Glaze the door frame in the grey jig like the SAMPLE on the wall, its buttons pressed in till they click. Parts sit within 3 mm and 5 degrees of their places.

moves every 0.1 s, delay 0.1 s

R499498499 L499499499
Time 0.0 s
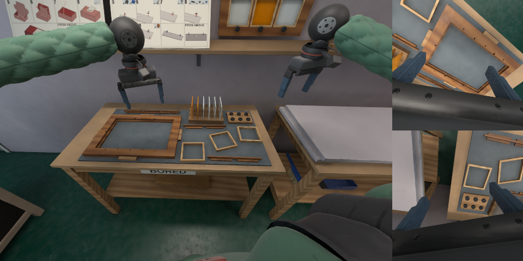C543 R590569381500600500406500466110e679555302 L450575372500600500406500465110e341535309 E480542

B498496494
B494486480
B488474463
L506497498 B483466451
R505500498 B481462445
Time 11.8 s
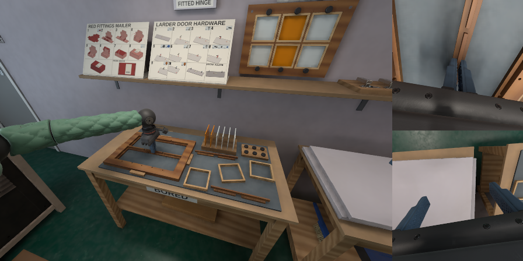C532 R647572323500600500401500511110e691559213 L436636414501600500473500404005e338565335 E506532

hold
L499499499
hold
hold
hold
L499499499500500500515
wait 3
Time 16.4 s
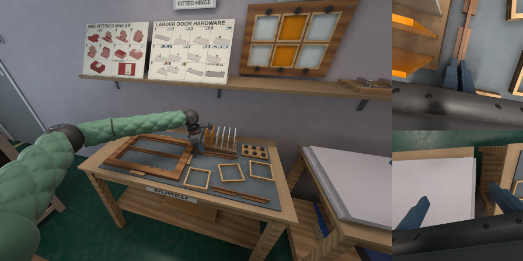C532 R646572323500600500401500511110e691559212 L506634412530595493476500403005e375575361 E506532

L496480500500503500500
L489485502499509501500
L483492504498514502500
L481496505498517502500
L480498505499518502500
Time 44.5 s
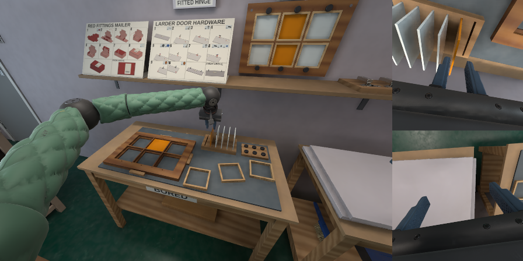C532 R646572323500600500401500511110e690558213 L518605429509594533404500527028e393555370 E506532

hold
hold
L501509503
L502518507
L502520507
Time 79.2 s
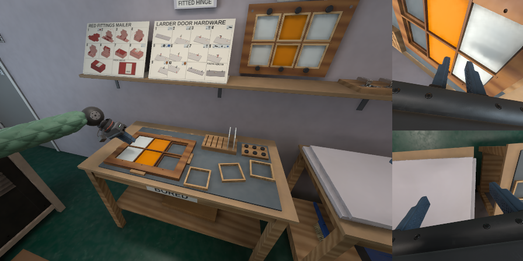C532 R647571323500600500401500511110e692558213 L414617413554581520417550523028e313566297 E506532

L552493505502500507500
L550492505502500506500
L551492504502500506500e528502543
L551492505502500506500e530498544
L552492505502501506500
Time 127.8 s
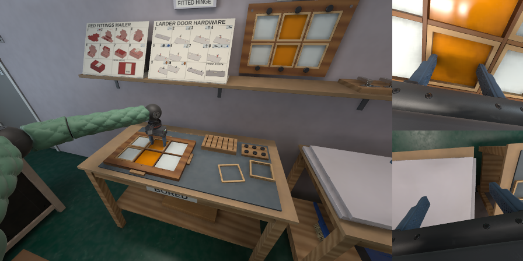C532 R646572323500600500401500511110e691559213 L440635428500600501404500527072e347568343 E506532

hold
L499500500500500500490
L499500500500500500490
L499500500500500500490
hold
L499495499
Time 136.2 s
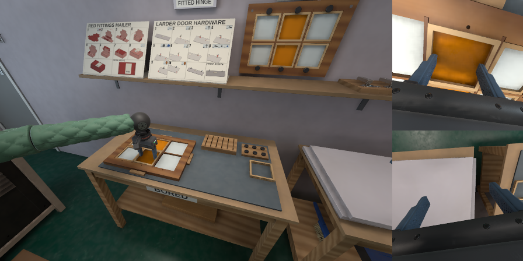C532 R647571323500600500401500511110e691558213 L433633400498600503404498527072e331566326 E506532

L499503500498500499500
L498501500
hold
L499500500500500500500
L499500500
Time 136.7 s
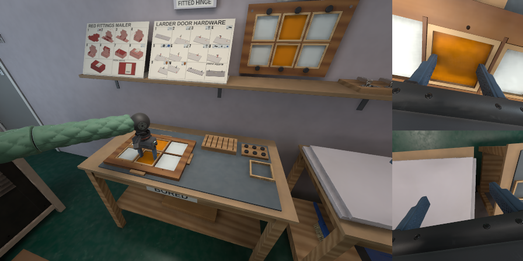C532 R647571323500600500401500511110e691558213 L433635400500600500404500527072e331566327 E506532

L499500499500500500490
L499500499500500500490
L499500499500500500490
L499500500500500500490
Le503497504
hold
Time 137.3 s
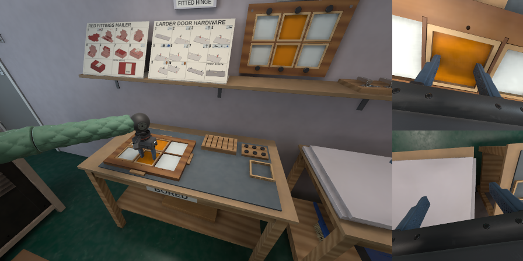C532 R647571323500600500401500511110e691558213 L433635400500600500404501527061e331566327 E506532

L499494499
L499485499
L507479498
L520477496
L534482494
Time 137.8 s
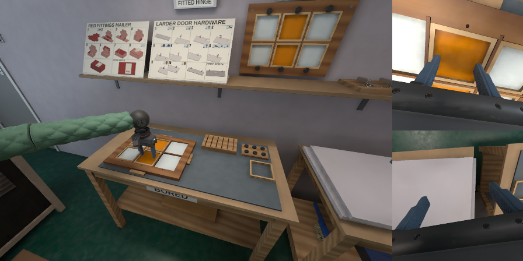C532 R647571323500600500401500511110e691558213 L434630400501600500404501527061e331564327 E506532

L545491493e527499530
L551498492
L553499492
L551499492
L552499491e538502532
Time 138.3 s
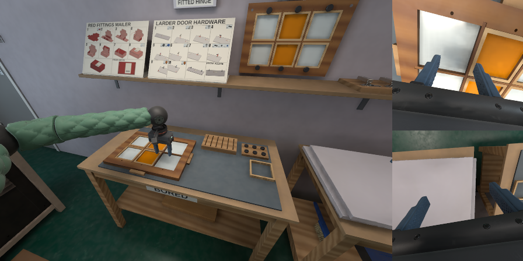C532 R646571323500600500401500511110e691558213 L457625397500600500404500527061e344563341 E506532

L552499491
L553498492
L552499492
L553499491e547503528
L552499492
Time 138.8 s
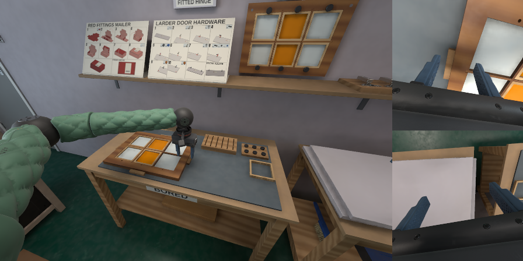C532 R646571323500600500401500511110e691558213 L486625392500600499404500527061e365565357 E506532

L553498492501501500500
L552499491
L552499491e551503520
L551499492e552501518
L553498492
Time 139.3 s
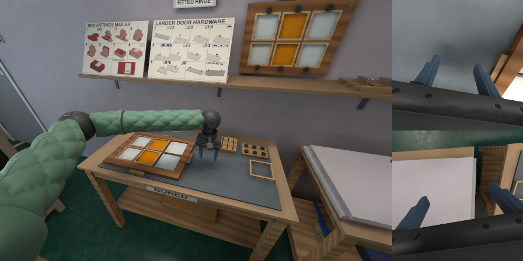C532 R646571323500600500401500511110e691558213 L514626388500600500404500528061e389566368 E506532

L553499491
L551498492
L552499491e554504509
L552499491e555502507
L552499492e556501505
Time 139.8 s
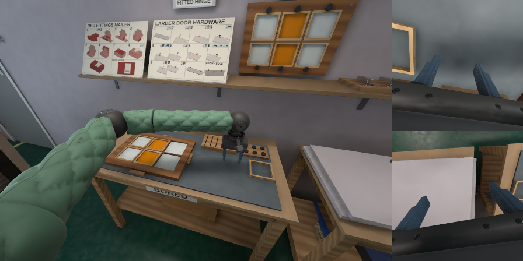C532 R646571323500600500401500511110e690558213 L542626384500600500404500528061e417567375 E506532

L551500492
L549501492
L543505493
L533507494
L522506496
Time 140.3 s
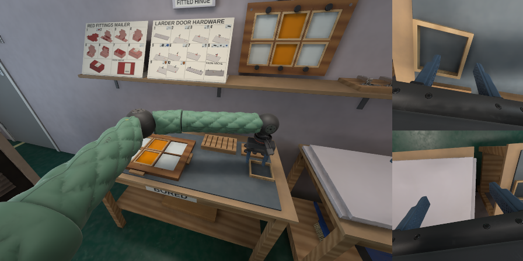C532 R645571323500600500401500511110e690558213 L569627380499600500404500528061e443568376 E506532

L513503497e518502498
hold
hold
hold
hold
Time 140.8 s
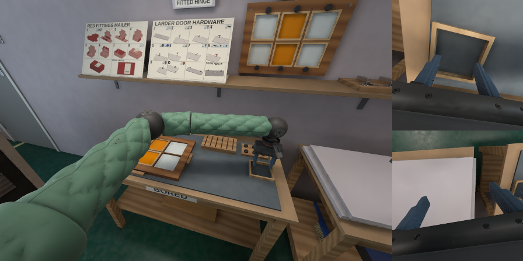C532 R645571323500600500401500511110e690558213 L575630379500600500404500528061e449569375 E506532

L499506499
L499513499
L499513499
L499509499
L499504498
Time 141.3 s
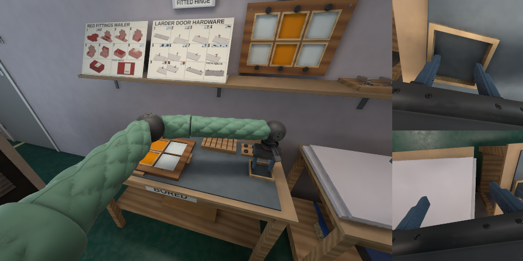C532 R645571323500600500401500511110e690558213 L575634379500600500404500528061e449572375 E506532

hold
hold
hold
L499499500500500500514
hold
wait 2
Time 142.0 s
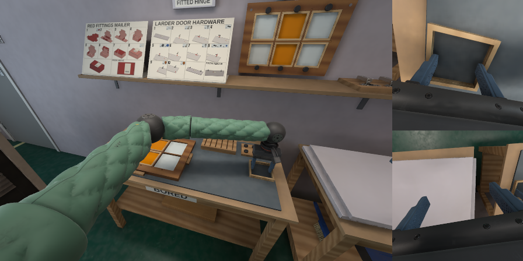C532 R645571323500600500401500511110e690558213 L575636379500600500404500528073e449573375 E506532

L499493499
L499484499
L492477502
L478478507501500500500
L463483514e470490503
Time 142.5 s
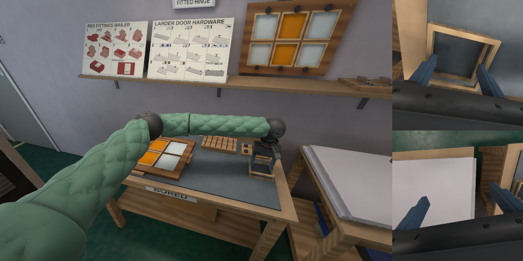C532 R645571323500600500401500511110e690558213 L573629380500600500404500528072e448570375 E506532

L452491518e460494502
L447497519501500501500e457499500
L445499520e454500498
L446498519e457498497
L447498519
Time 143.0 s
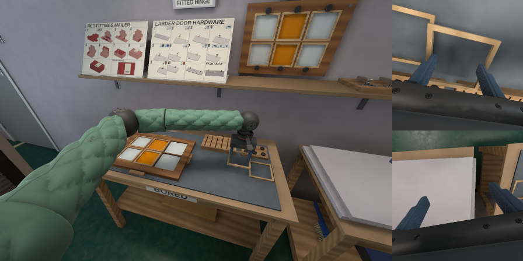C532 R645571323500600500401500511110e690558213 L547627390499600502404499528072e425567376 E506532

L447498520501499501500
L447497520
L446498520501500501500e459498490
L445498520e460495489
L446498519501500501500
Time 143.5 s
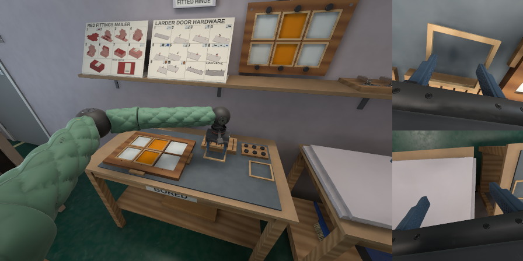C532 R646571323500600500401500511110e690559213 L519626401498600504404497528072e399565371 E506532

L447499519
L446498520
L445498520501500500500e464499484
L447498519502500501500e466495484
L446498520e469496484
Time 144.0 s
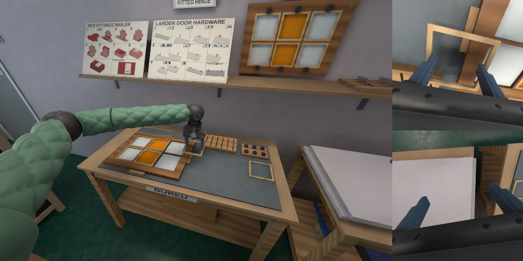C532 R646571323500600500401500511110e691558213 L491626412498600505404496528072e377564363 E506532

L450499518
L455501516
L466506512
L480509507501499501500
L492508503
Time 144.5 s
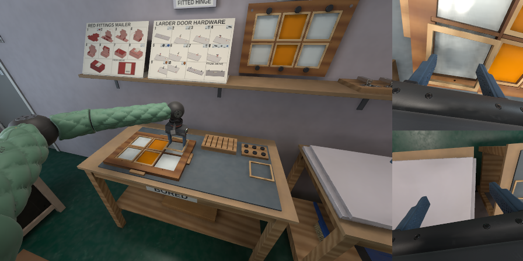C532 R646571323500600500401500511110e691558213 L469628420497600506404495527072e362563355 E506532

L498504500
hold
hold
hold
L499500499
L499502499500501499500
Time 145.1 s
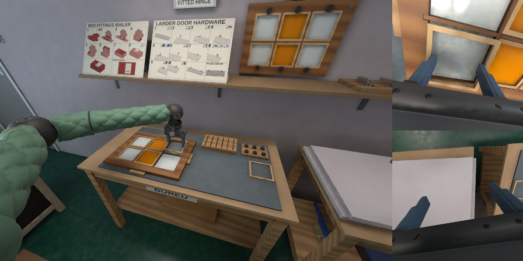C532 R646571323500600500401500511110e691558213 L468630421496600507404494526072e361564354 E506532

L499504499
L500504498500500499500
L501502497
L501501496499500499500
L500503498497500498500
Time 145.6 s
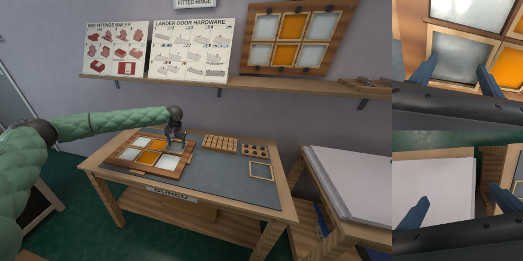C532 R646571323500600500401500511110e691558213 L468632420497600506404496527072e361566354 E506532

L499504498496500498500e505503503
L499505499496500498500
L499504500497501498500
hold
hold
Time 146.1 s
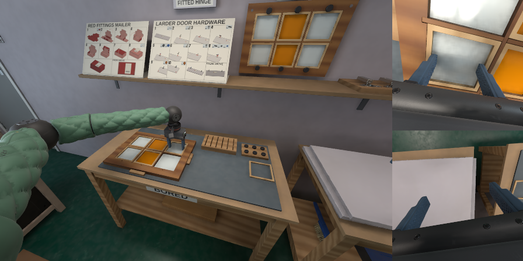C532 R646571323500600500401500511110e691558213 L468635420501600500404500527072e361567354 E506532

L499500499500500500490
L499500499500500500490
L499499499500500500490
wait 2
L500490500
L501481499
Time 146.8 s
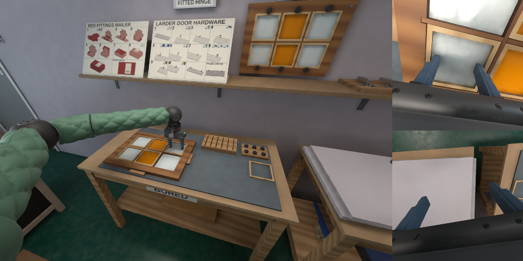C532 R646571323500600500401500511110e691558213 L468635420500600500404500527062e361567354 E506532

L512477494
L525479489
L540487484e527497517
L548495482e534500520
L552499480e538501521
